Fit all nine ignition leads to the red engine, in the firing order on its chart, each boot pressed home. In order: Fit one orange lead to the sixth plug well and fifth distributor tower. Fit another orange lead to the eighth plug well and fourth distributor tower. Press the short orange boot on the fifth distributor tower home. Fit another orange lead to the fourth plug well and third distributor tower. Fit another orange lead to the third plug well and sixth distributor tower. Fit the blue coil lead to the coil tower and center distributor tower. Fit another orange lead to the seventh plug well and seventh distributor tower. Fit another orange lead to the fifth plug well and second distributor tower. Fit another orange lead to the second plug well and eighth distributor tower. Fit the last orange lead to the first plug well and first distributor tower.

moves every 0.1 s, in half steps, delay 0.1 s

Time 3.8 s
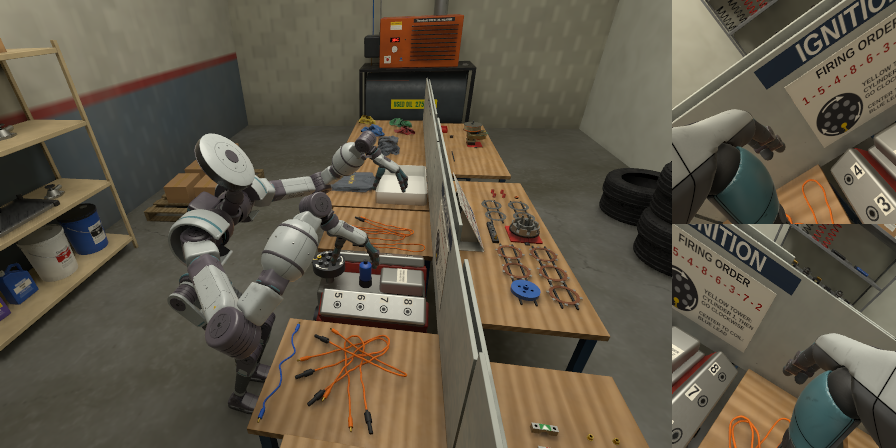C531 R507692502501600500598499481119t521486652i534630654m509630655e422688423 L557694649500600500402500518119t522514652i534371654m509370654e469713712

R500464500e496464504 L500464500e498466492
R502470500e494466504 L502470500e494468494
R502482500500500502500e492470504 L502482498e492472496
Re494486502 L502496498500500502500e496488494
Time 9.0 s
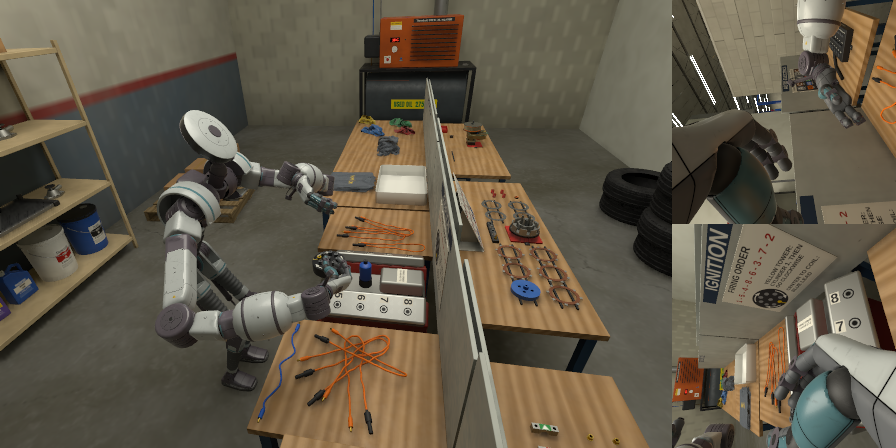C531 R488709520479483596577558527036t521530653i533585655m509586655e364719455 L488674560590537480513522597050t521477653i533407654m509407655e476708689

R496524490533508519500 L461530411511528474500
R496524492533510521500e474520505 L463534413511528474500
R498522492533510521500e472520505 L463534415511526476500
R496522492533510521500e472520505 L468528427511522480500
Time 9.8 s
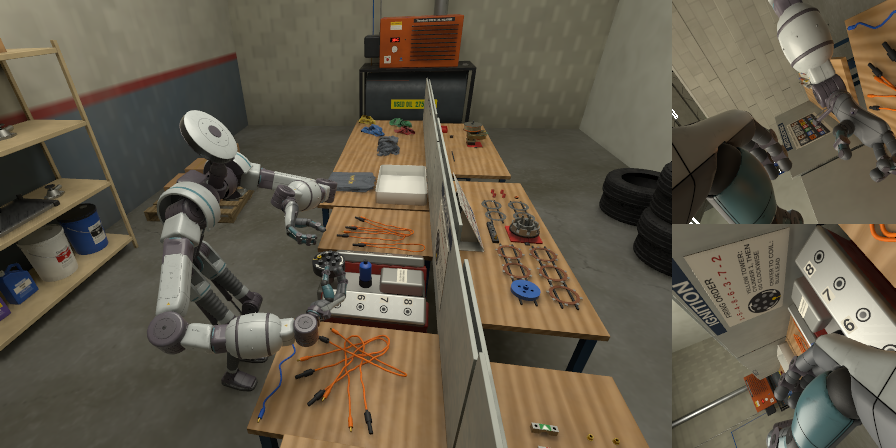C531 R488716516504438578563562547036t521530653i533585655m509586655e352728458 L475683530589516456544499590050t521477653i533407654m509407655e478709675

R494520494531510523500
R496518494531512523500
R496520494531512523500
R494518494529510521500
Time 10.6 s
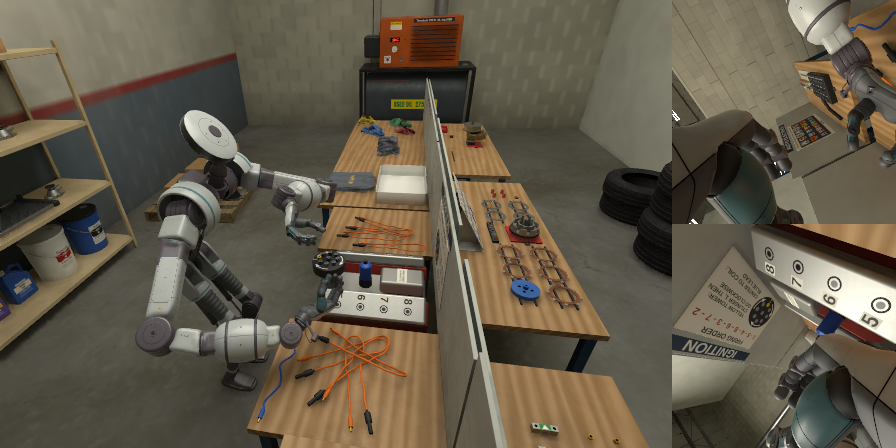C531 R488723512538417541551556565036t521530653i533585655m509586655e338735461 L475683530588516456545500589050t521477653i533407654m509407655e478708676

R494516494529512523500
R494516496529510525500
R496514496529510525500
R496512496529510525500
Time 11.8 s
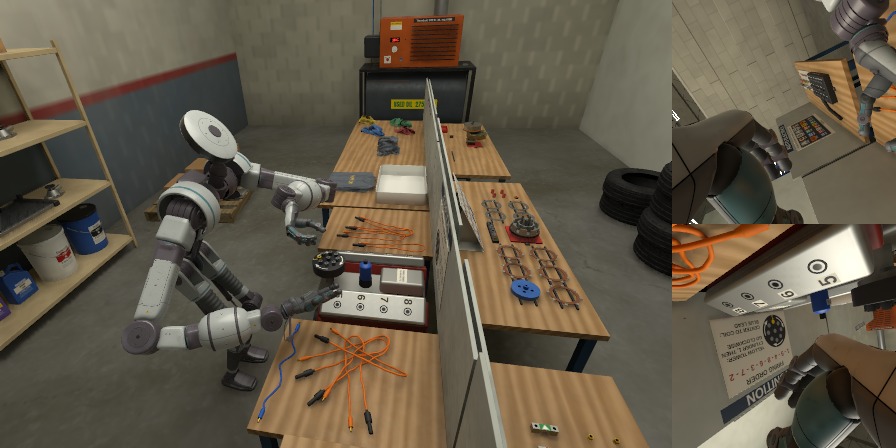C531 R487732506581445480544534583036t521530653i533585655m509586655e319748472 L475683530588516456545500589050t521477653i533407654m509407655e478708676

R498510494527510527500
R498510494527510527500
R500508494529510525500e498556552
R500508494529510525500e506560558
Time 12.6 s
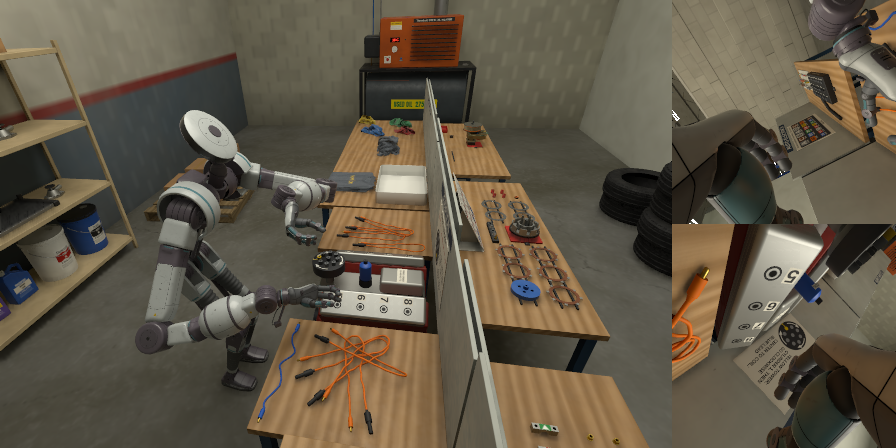C531 R487739502589493455546517587036t521530653i533585655m509586655e321768491 L475683530588516456545500589050t521477653i533407654m509407655e478709676

R502508490529512527500e541528525
R502508490529510527500e544520515
R502508490527508527500e546510506
R502508488527508527500
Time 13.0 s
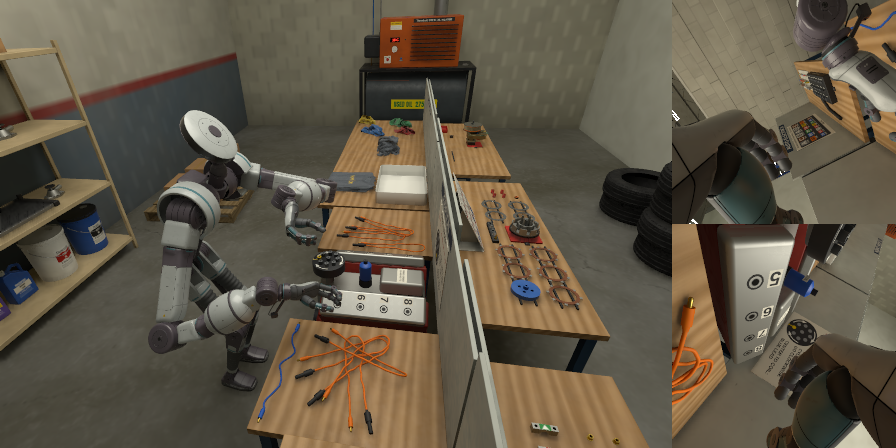C531 R487741499584519450550509586036t521530653i533585655m509586655e330772494 L475683530588516456545500589050t521477653i533407654m509407655e478709676

R504508488527508529500
R504508488527508529500
R504508488527508529500
R504510486527508529500e551488486
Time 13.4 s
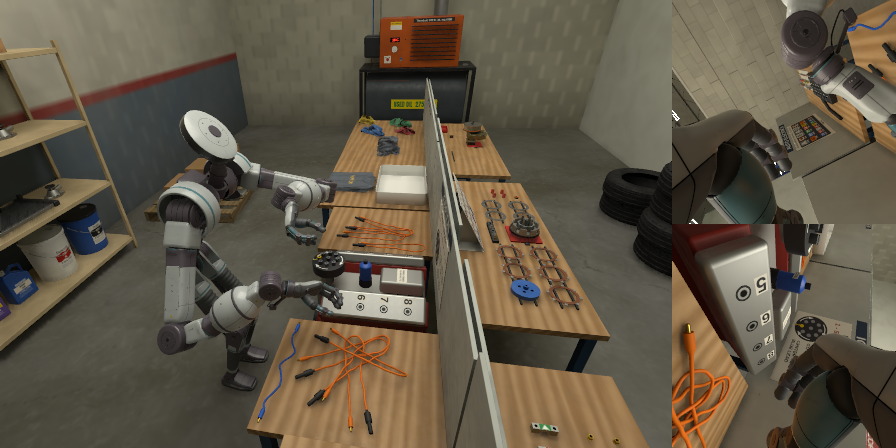C531 R488744497574546451553503584036t521530653i533585655m509586655e340770491 L475683530588516456545500589050t521477653i533407654m509407655e478709676

R504508488525508527500
R502506494515506517500
R500502498506502506500
hold
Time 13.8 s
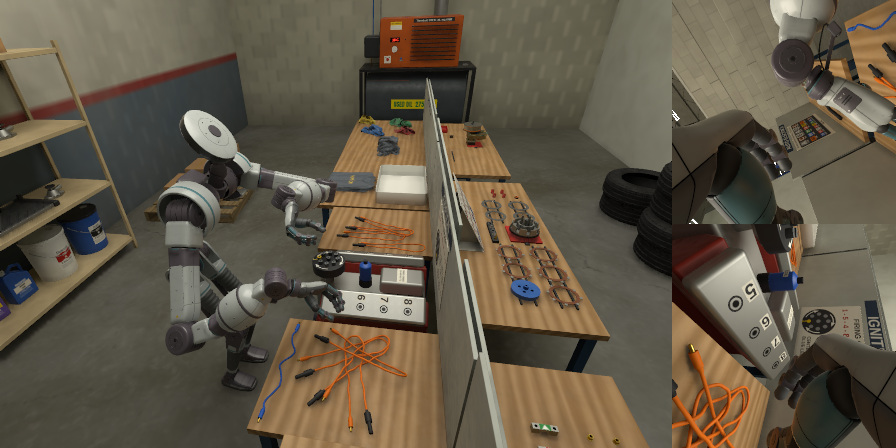C531 R488747495564563456557500582036t521530653i533585655m509586655e346768489 L475683530588516456545500589050t521477653i533407654m509407655e478708676

hold
R502504494510504512500
R504508488521506523500
R507510484527506529500
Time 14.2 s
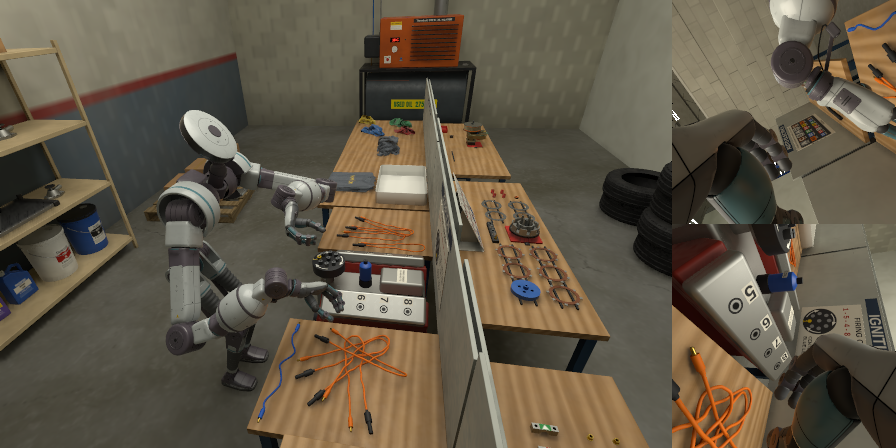C531 R488747494560568458559499581036t521530653i533585655m509586655e350766487 L475683530588516456545500589050t521477653i533407654m509407655e478708676

R506514486527506529500
R506510486527506529500
R504510486527506529500e548482490
R505512484527504529500e548482492
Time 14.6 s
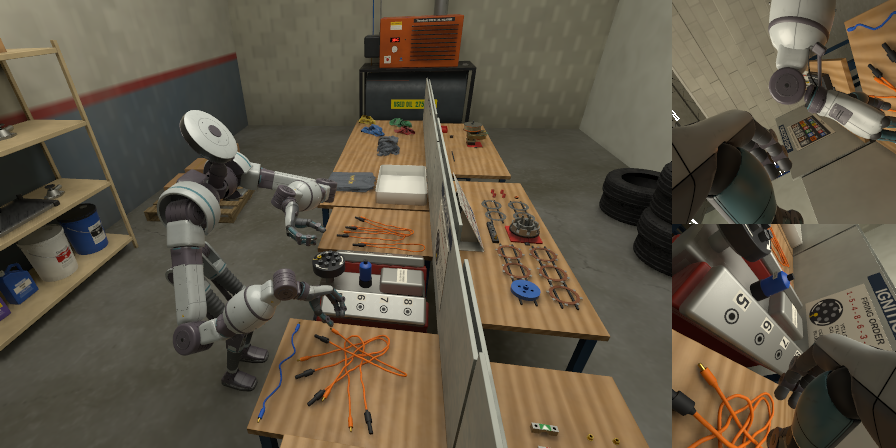C531 R488751492544584469562496578036t521530653i533585655m509586655e357763484 L475683530588516456545500589050t521477653i533407654m509407655e478708676

R507516484527504529500e546482492
R507514484527504529500e546480490
R507514484527504529500e546480494
R505514484525504529500e546480496
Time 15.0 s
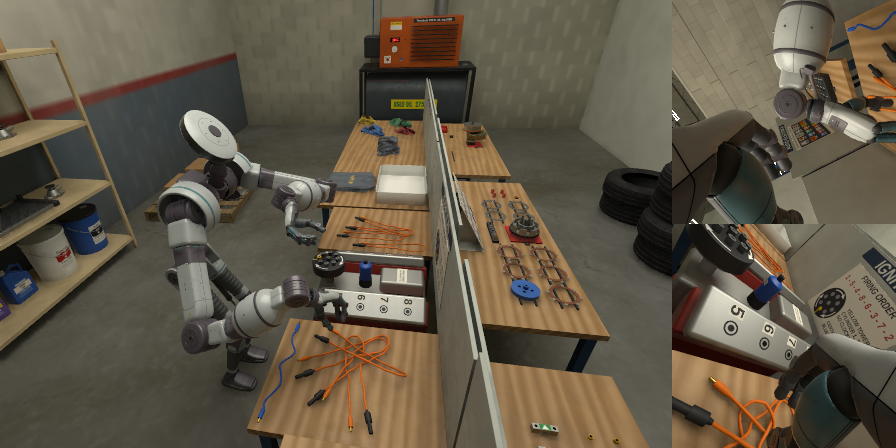C531 R488754489521597488566495575036t521530653i533585655m509586655e369758482 L475683530588516456545500589050t521477653i533407654m509407655e478709676

R505518484525504529500
R505536484525502529500
R506554486523502527500
R504566490513502516500
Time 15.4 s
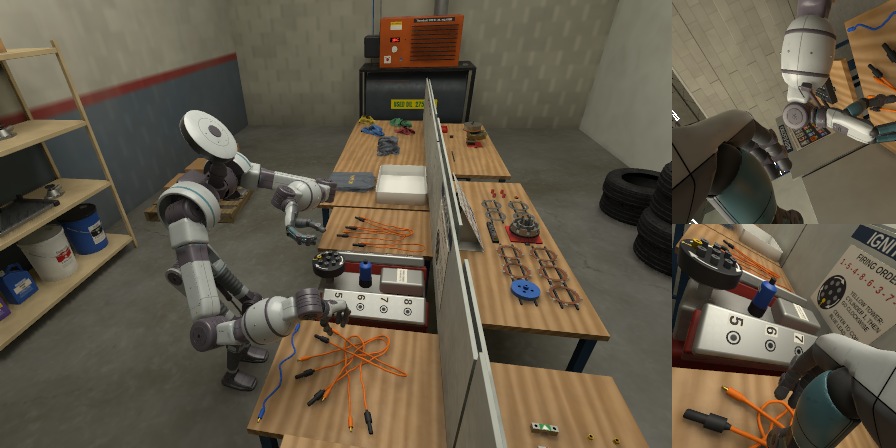C531 R488760487500600507568495573036t521530653i533585655m509586655e377755482 L475683530588516456545500589050t521477653i533407654m509407655e478708676

R502566496
R498542500
hold
R500498500
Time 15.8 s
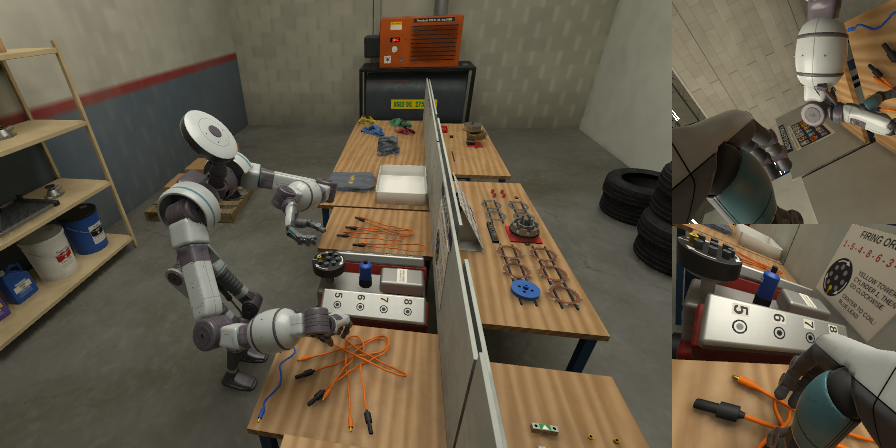C531 R489771486495599511569495572036t521530653i533585655m509586655e376757484 L475683530588516456545500589050t521477653i533407654m509407655e478708676

R500500502500500500500
hold
hold
hold
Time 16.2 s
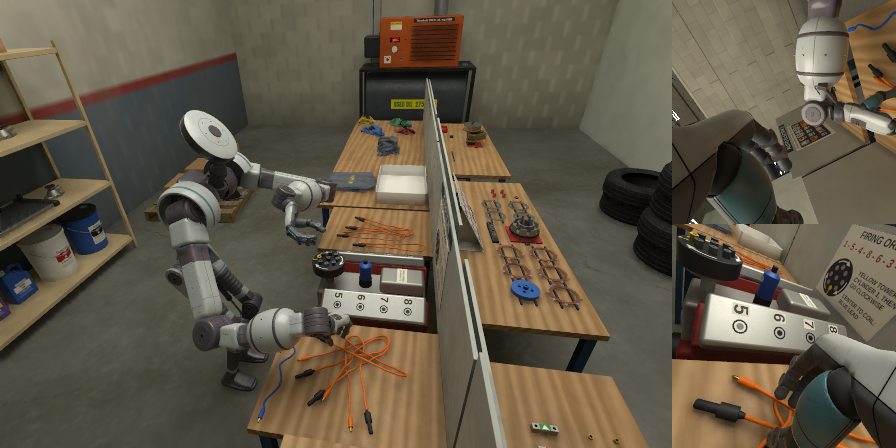C531 R489771486496599511569495572036t521530653i533585655m509586655e376757484 L475683530588516456545500589050t521477653i533407654m509407655e478708676

L500500498
L502500498
hold
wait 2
R483516517500490500500
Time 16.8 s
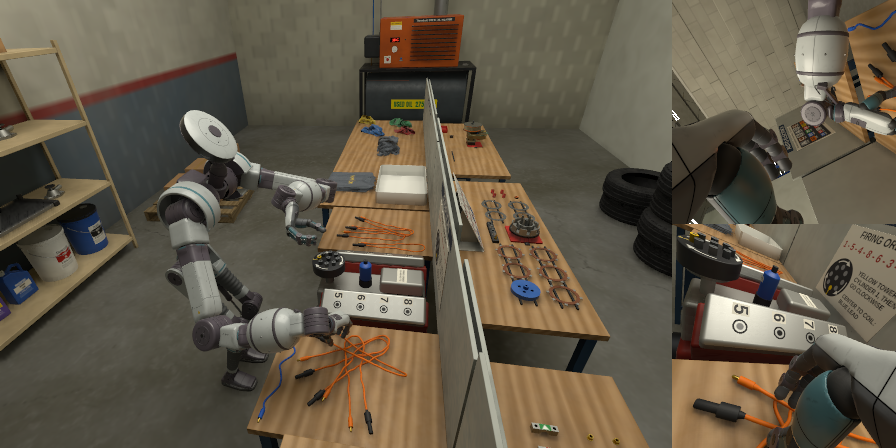C531 R489771486496599511569495572036t521530653i533585655m509586655e376757484 L475683530588516456545500589050t521477653i533407654m509407655e478708676

R465534535500478500500
R459544543500472500500
R463540539500474500500
R473534527502482500500
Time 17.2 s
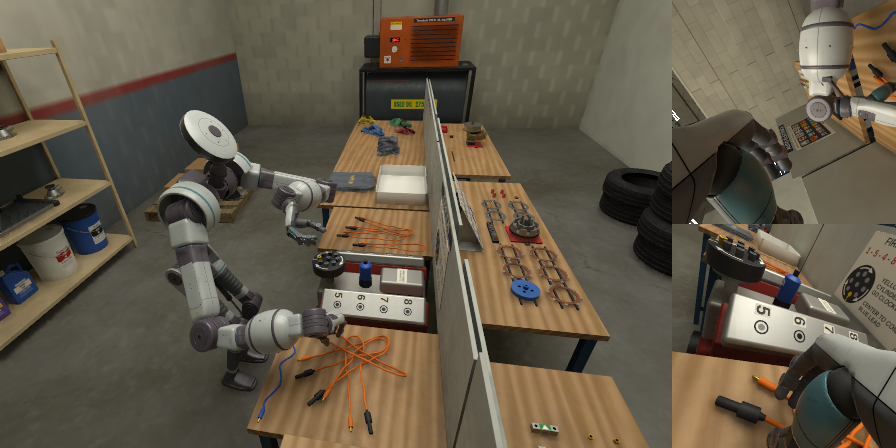C531 R482778493494599509557496582036t521530653i533585655m509586655e370761485 L475683530588516456545500589050t521477653i533407654m509407655e478708676

R485528516
R494524506500496502500
R496524502
R498522500500500500500
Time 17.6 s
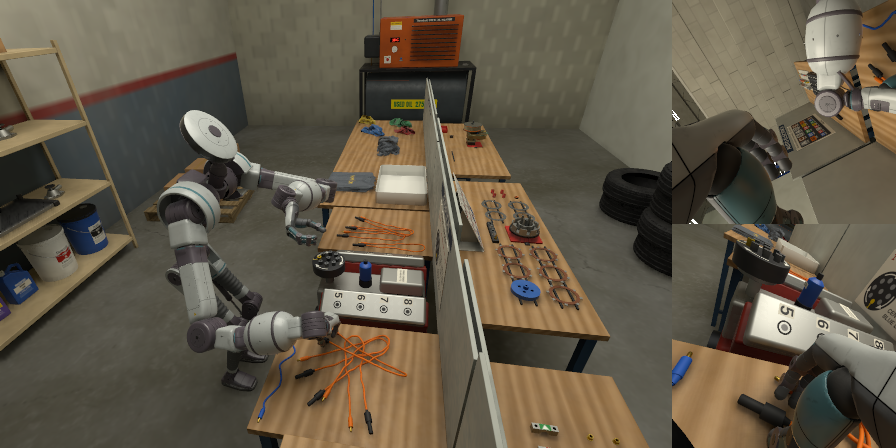C531 R479783496493599510552495585036t521530653i533585655m509586655e369762486 L475683530588516456545500589050t521477653i533407654m509407655e478708676

R498522500
R498518502
hold
Rt501500500
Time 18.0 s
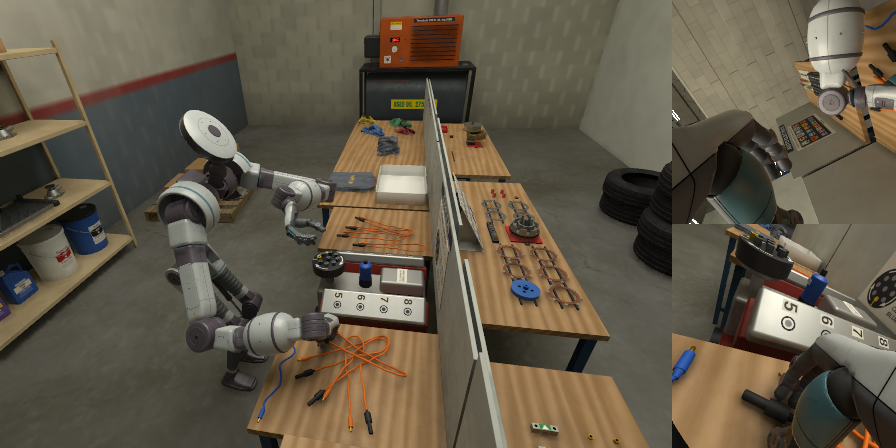C531 R478785496494599508552496585035t520530653i533585655m509586655e368762486 L475683530588516456545500589050t521477653i533407654m509407655e478708676

hold
Rt501500500
R500512500
R500508500t501501500i500498500m500498500e502508508
R500506500t501504500i500495500m500495500
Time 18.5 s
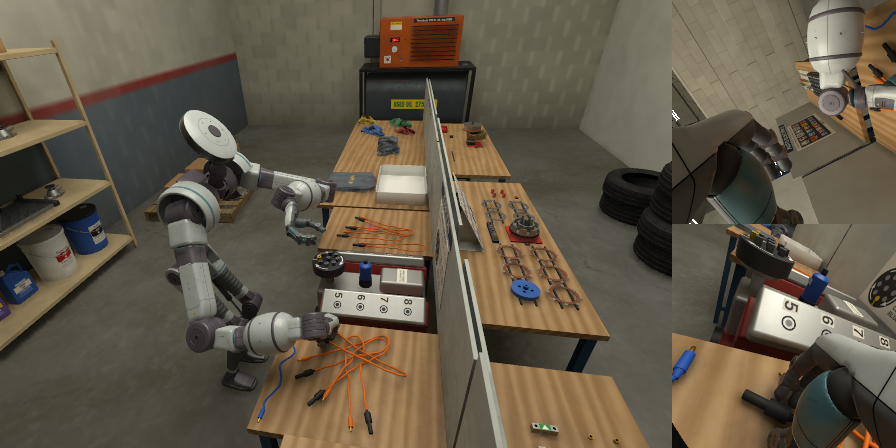C531 R478785496493599508552496585035t521530653i533585655m509586655e368763487 L475683530588516456545500589050t521477653i533407654m509407655e478709676

hold
R500506502i500495500m500495500
Rt500505500i500495500m500495500
Ri500495500m500495500
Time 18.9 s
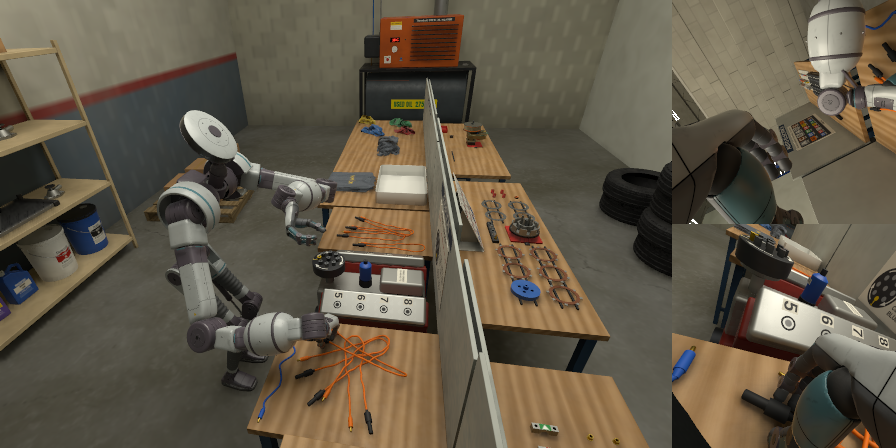C531 R478785496493599509552496585028t521531653i533580655m509580655e368763487 L475683530588516456545500589050t521477653i533407654m509407655e478708676

Rt500505500i500495500m500495500
Rt500506500i500494500m500495500
Rt500506500i500494500m500495500
Rt500507500i500499500m500495500
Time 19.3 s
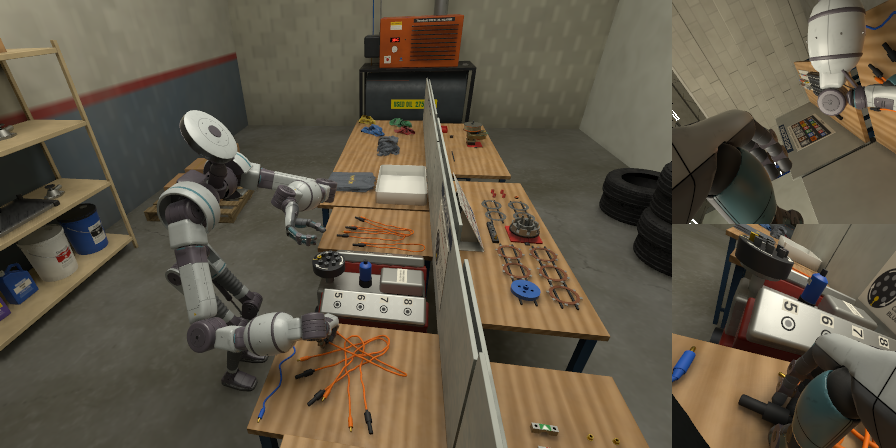C531 R478785496493599509552496585020t521534654i533574655m509574655e368763487 L475683530588516456545500589050t521477653i533407654m509407655e478708676

Rt501502499m500495499
Rm500495500
Rt501511498i500495499m500497499
Rt502525493i499488496m500493496
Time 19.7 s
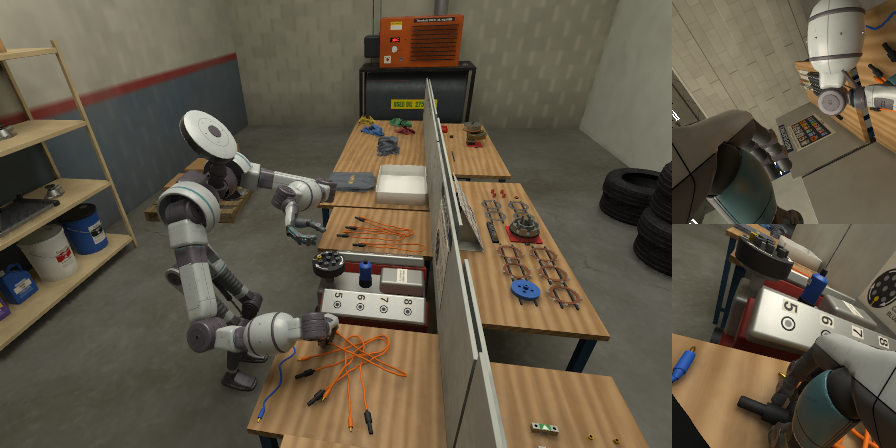C531 R478785496493599509552496585017t521534654i533574655m509569655e368763487 L475683530588516456545500589050t521477653i533407654m509407655e478709676

Rt503536488i497483494m499488493
Rt504538486i496481493m498485492
hold
Rm499485492
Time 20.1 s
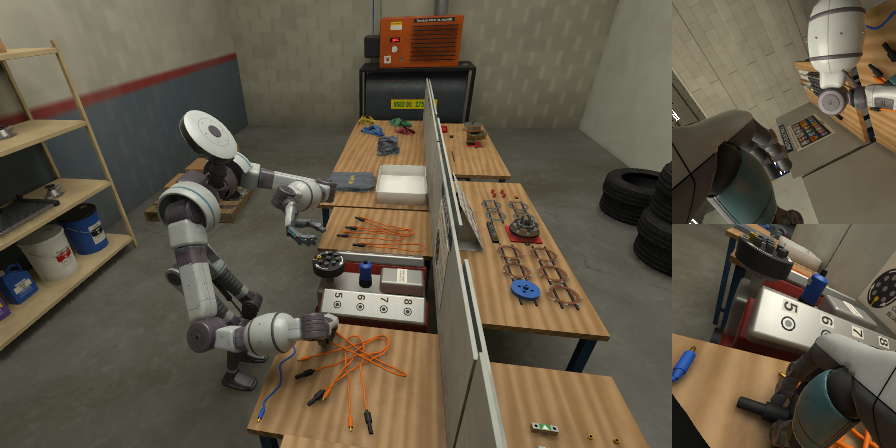C531 R478785496493599509552496585012t521538653i534573655m508568654e368763487 L475683530588516456545500589050t521477653i533407654m509407655e478708676

Rt505537485
Ri497480492m500484492
hold
hold
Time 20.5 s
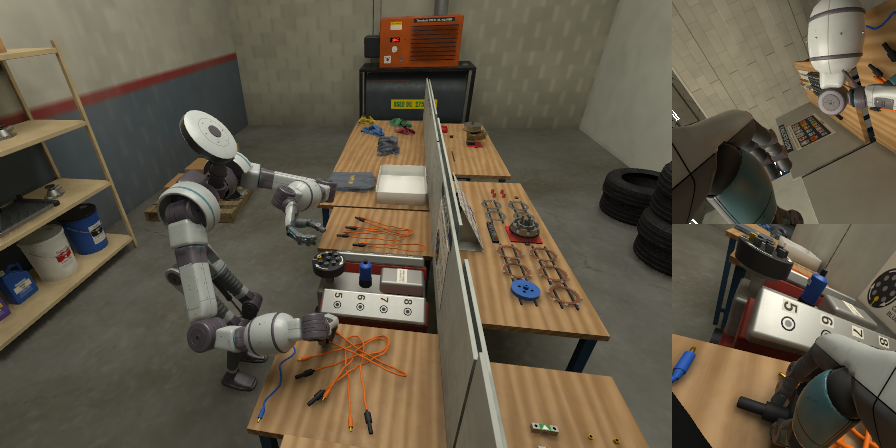C531 R478785496493599509552496585012t521538653i535572655m510568654e368763487 L475683530588516456545500589050t521477653i533407654m509407655e478708676

Re487482478
Re478460453
Re476448443
Re478446443
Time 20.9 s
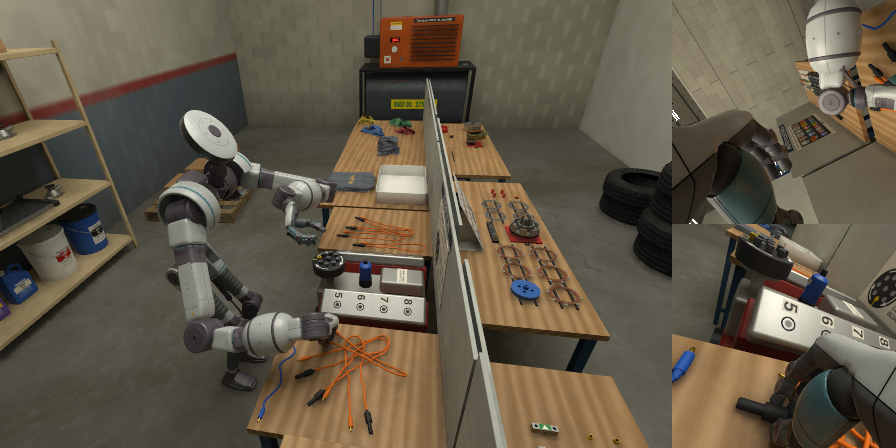C531 R478785496493599509552496585012t521538653i535572655m510569654e365756479 L475683530588516456545500589050t521477653i533407654m509407655e478708676

Re480444445
R502506498e484444449
Re488442454
Re489442456
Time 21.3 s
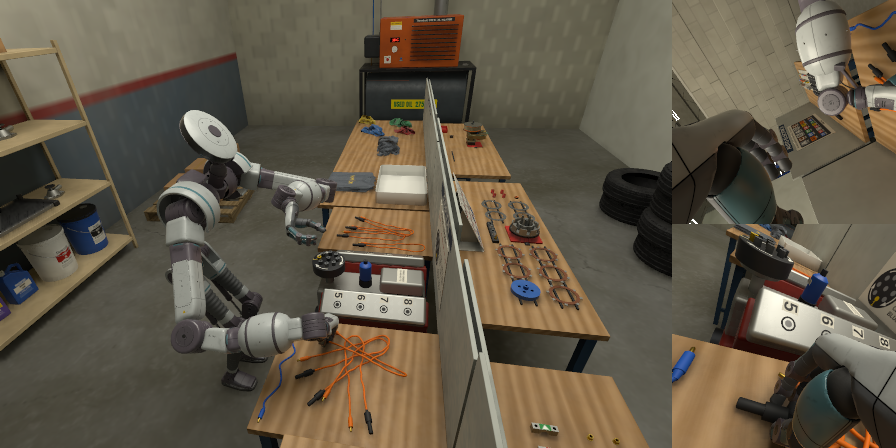C531 R478785496493599509552496585012t521538653i535572655m510569654e362744468 L475683530588516456545500589050t521477653i533407654m509407655e478708676

Re491440460
R500504500e495442464
Re497442468
Re499444470
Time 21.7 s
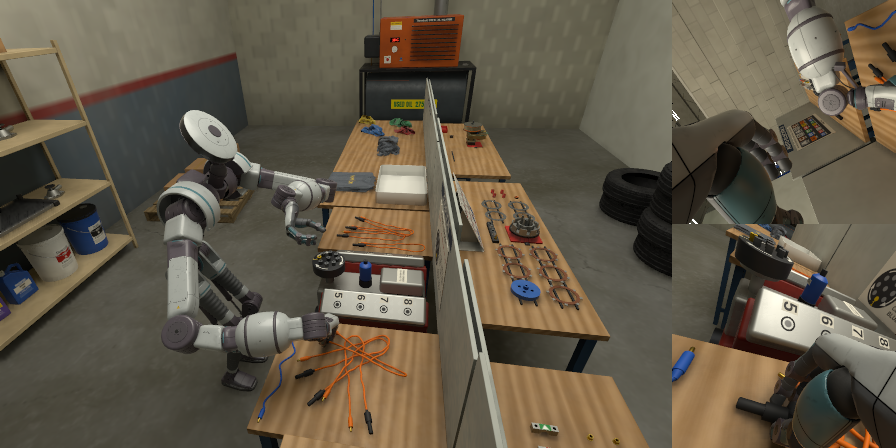C531 R478785496493599509552496585012t521538653i535572655m510569654e361732461 L475683530588516456545500589050t521477653i533407654m509407655e478708676

R500504498e501450474
Re500472486
hold
hold
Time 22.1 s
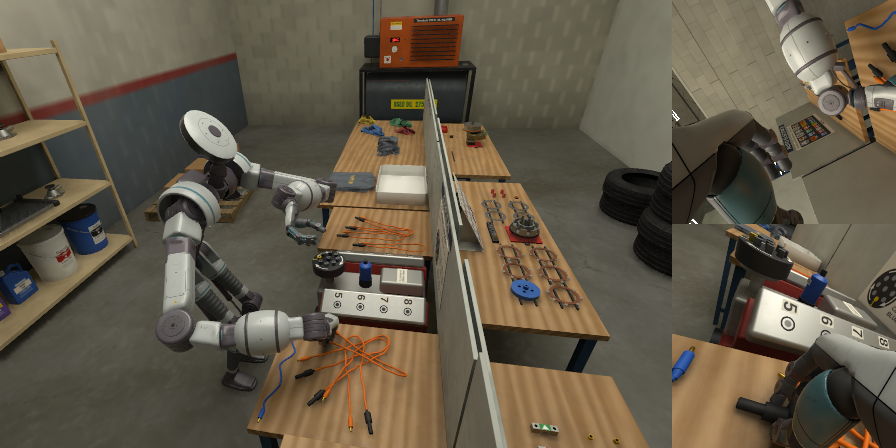C531 R478785496493599510552495585012t521538653i535572655m510569654e362725457 L475683530588516456545500589050t521477653i533407654m509407655e478708676

hold
R500482500 L505500526
R500458502498500498500 L510500550
R502440502 L514500563
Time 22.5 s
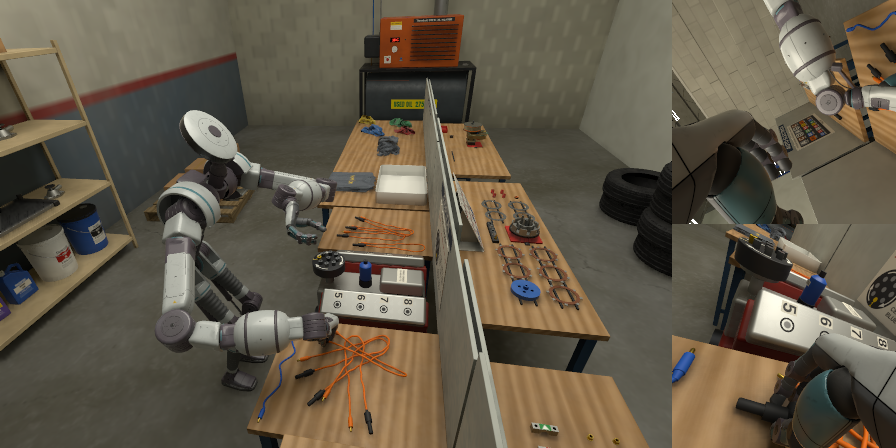C531 R478781496494599509552495585012t521538653i535572655m510569654e361723456 L476683535588516456545500589050t521477653i533407654m509407655e477708681

R502438504498502498500 L512500554
R508438498496510498500 L505500532
R516436495492518496500
R524436493488524492500
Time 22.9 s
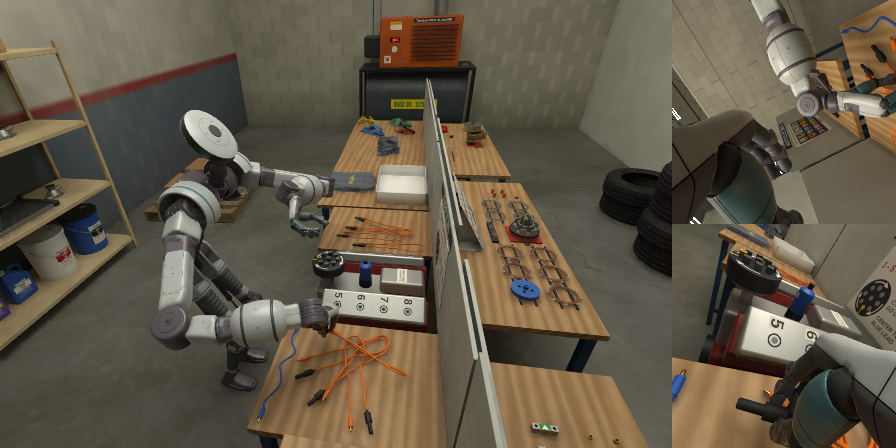C531 R480770496496600507556497583012t521538653i535572655m510569654e360720455 L478683543588516456545500589050t521477653i533407654m509407655e476708690

R530436495486530490500e490464486
R532438497486534486500
R534436497487534484500
R532438495491532480500
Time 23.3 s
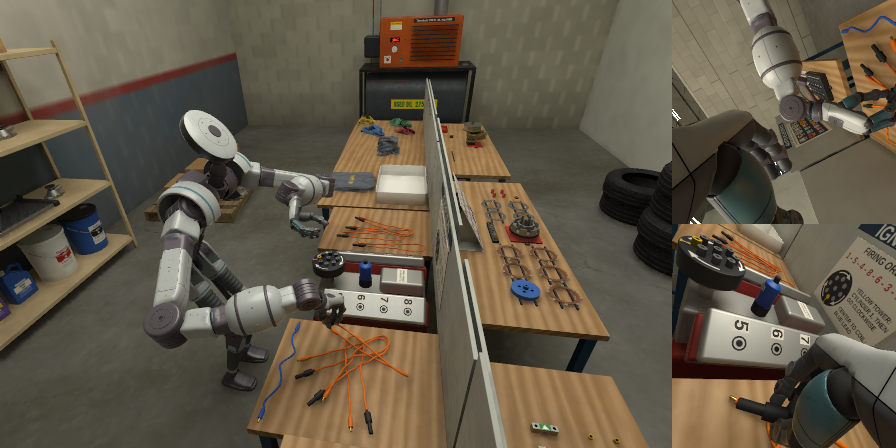C531 R487755494505600496575499566012t521538653i535572655m510569654e358712452 L478683542588516456545500589050t521477653i533407654m509407655e476708689

R532438493493532478500
R530440493493532478500
R528440495493532476500
R524438497495530474500
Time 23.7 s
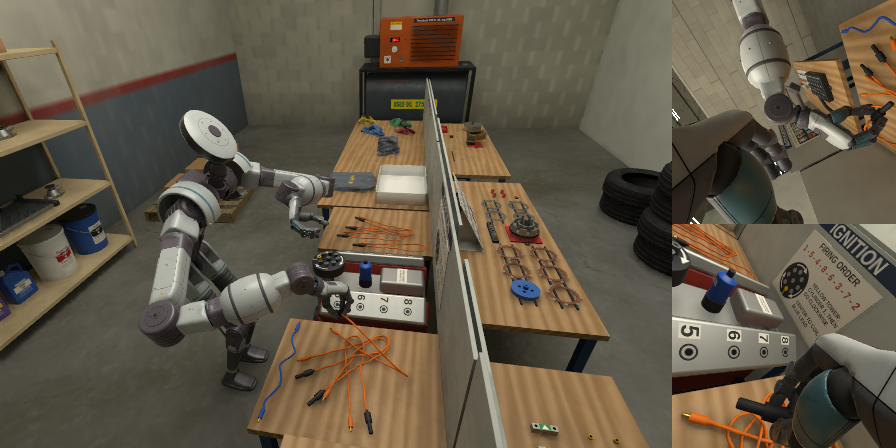C531 R495742493519597488588489547012t521538653i535572655m510569654e357709451 L478683542588516456545500589050t521477653i533407654m509407655e476708689

R518436497497528472500
R510436498499526470500 L500500500
R504436498501524468500
R498436500503522466500 L500500500
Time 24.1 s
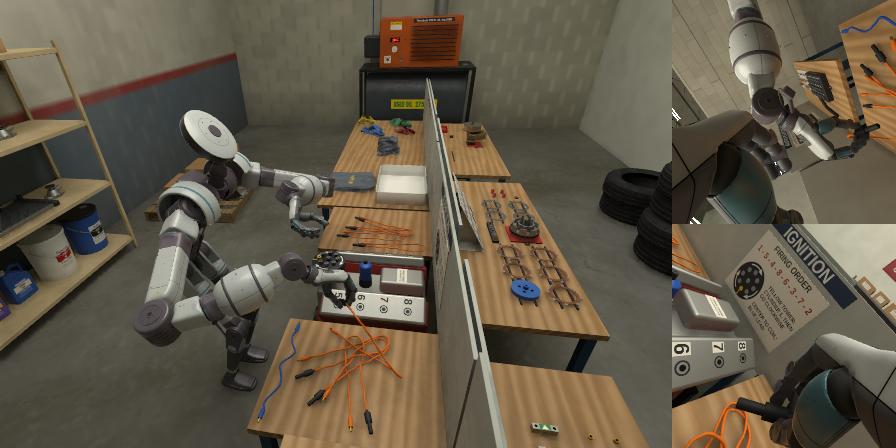C531 R498728492536592482591470529012t521538653i535572655m510569655e352707450 L478683542588516456545500589050t521477653i533407654m509407655e476708690

R494434500503520466500
R494434500503520466500
R496434500503518464500e476506501
R496438502505516464500e476516503
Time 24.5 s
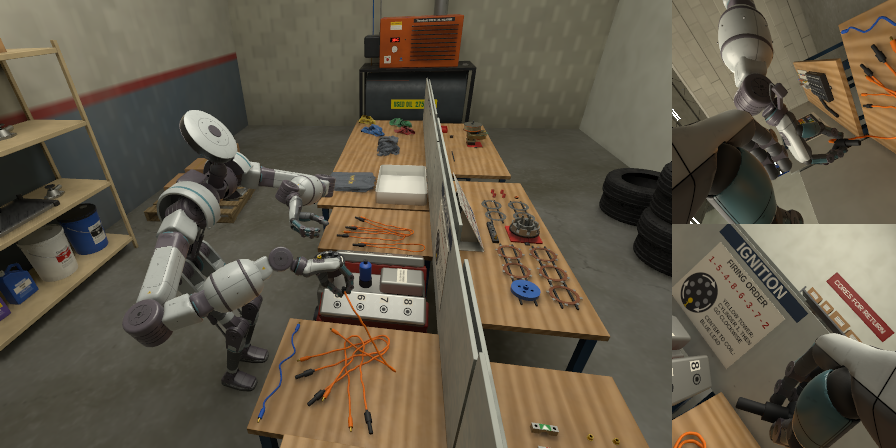C531 R498713492555581478584447515012t521538653i535572655m510569655e346707449 L478683542588516456545500589050t521477653i533407654m509407655e476708690

R494438502505514462500e480528507
R494436500505512462500 Le502494502
R496438500507510462500
R496436500507508462500
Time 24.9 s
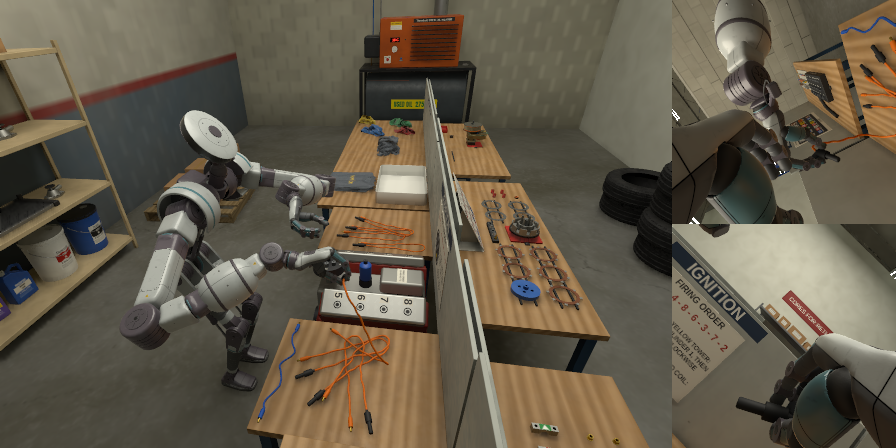C531 R498699492573565477567426505012t521538653i535572655m510569655e342714451 L478683542588516456545500589050t521477653i533407654m509407655e476707690

R496442500505504460500
R496438498505502460500
R498440498505500460500
R498438498505498460500
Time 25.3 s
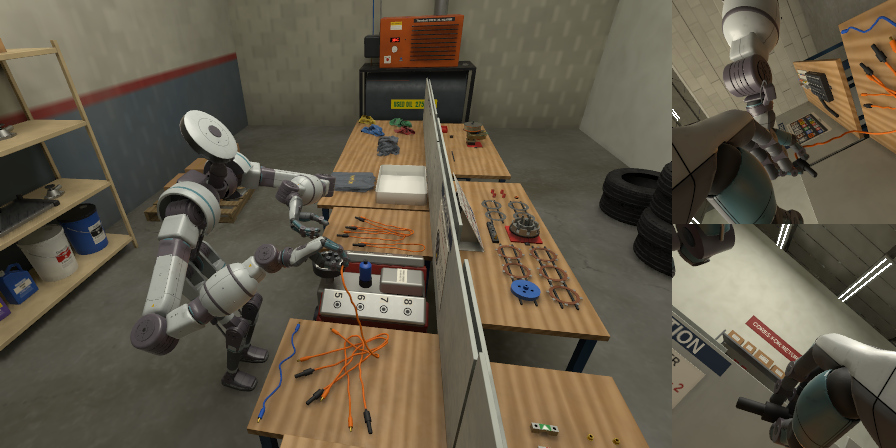C531 R497684492588543479544410500012t521538653i535572655m510569655e343733460 L478683542588516456545500589050t521477653i533407654m509407655e476707690

R498440498505496460500
R498438498503494460500
R500438498501492462500
R500436498501490462500
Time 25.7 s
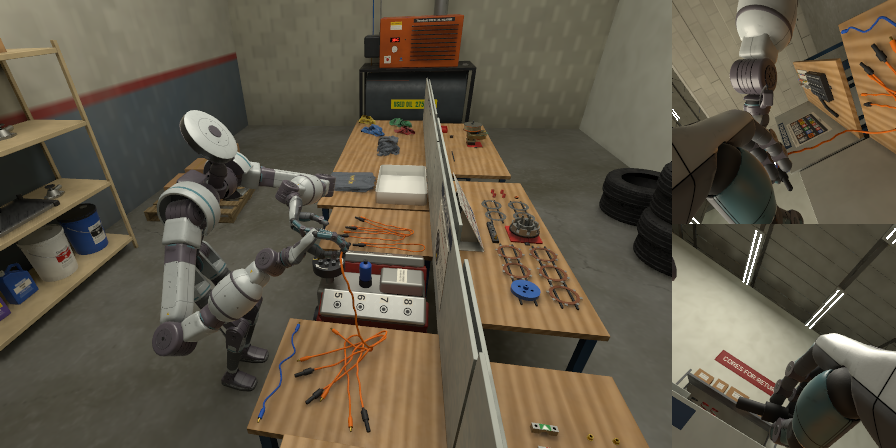C531 R497670492597518485518402498012t521538653i535572655m510569655e350752473 L478683542588516456545500589050t521477653i533407654m509407655e476707690

R500438498501488462500
R500448500501488468500
R500456498499490476500
R500462498499492482500
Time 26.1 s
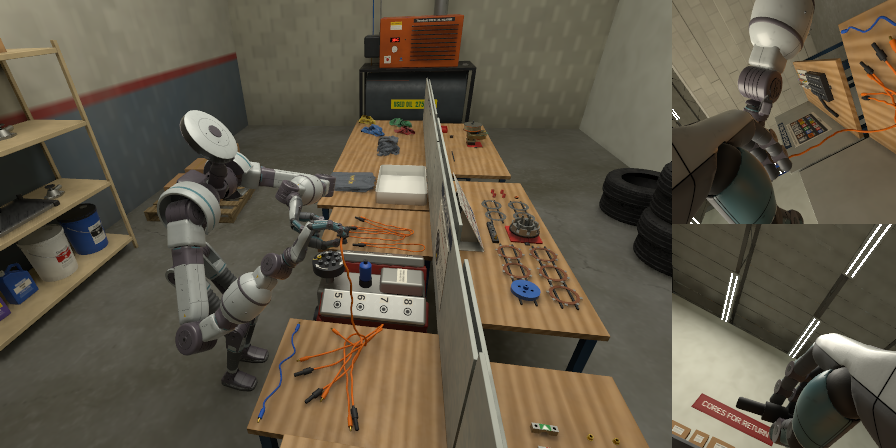C531 R497659492600498492498400498012t521538653i535572655m510569654e359762483 L478683542588516456545500589050t521477653i533407654m509407655e476708690

R500466498499492484500
R500470498499492484500
R500470498497492484500
R502468500496492486500
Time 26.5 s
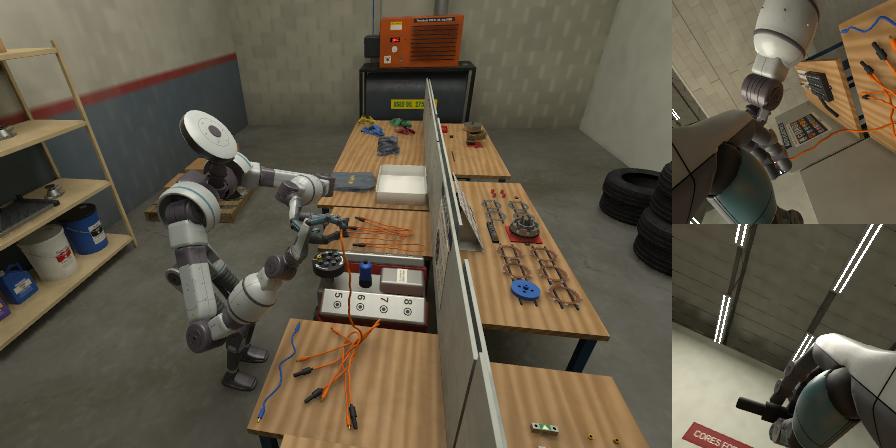C531 R497650492599485499485401498012t521538653i535572655m510568654e368765489 L478683542588516456545500589050t521477653i533407654m509407655e476708690

R502464500498492486500
R500460500498492486500
R500456498498494488500
R500452498498496492500
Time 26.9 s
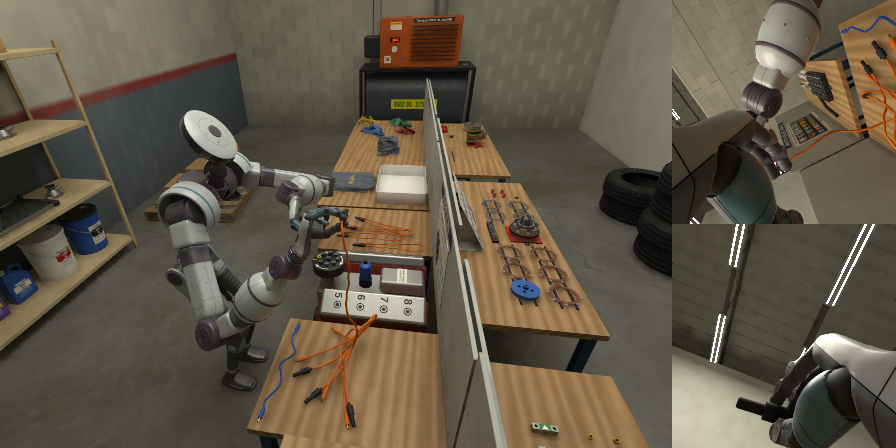C531 R497642492597475505476403498012t521538653i535572655m510568654e376764491 L478683542588516456545500589050t521477653i533407654m509407655e476708690

R498452500
R498452500
R498448502
R500434504
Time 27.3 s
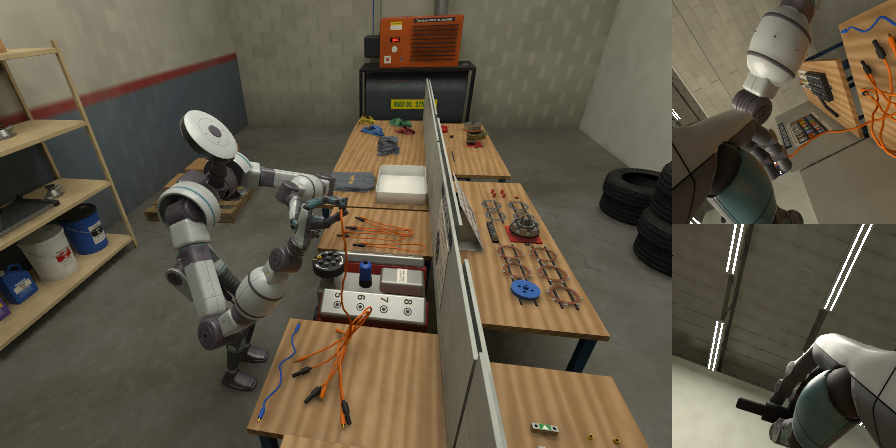C531 R497631492596474506474403498012t521538653i535572655m510568654e380757486 L478683542588516456545500589050t521477653i533407654m509407655e476708690

R502418508 L500500496
R502402514 L497500470
R501392518e534412445 L492500438
R501386518t504538485i495480492e536402447 L487500410
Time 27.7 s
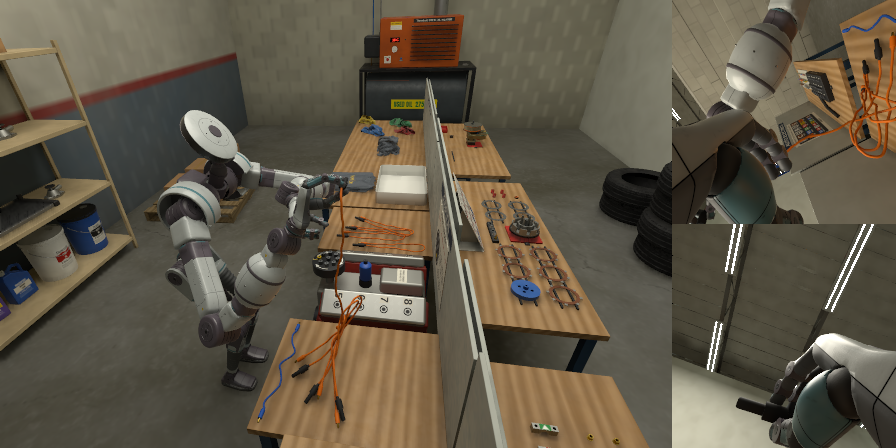C531 R498612495596474506474403498012t521538653i535572655m510568654e387742476 L477683536588516456545500589050t521477653i533407654m509407655e477708683

R501386518e536400451 L484500393
R501386520e535398457 L484500391
R501386522e533396463 L484500393
R501382524e533392469 L484496393
